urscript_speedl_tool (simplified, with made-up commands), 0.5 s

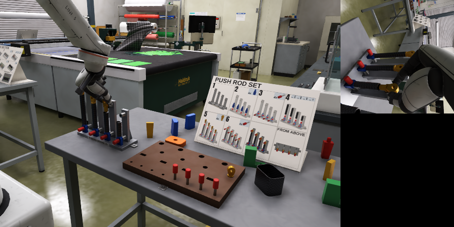R -253 297 989, 35 77 54, -83 -2 56, 8, tips 21 45 176, 22 85 178, 9 64 89, -15 61 80, -31 60 72. Base. Camera 462, 1 33 94, 100 -2 0

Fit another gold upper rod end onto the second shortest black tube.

speedl(in_tool([0.024, -0.001, 0.029, 0.00, 0.00, 0.00]), a=5)
rq_move(255)
set_thumb([0.000, 0.000, 0.000])
set_index([0.000, 0.000, 0.000])
set_middle([0.000, 0.000, 0.000])
set_ring([0.000, 0.000, 0.000])
set_little([0.000, 0.000, 0.000])
set_base([0.000, 0.000, 0.000])
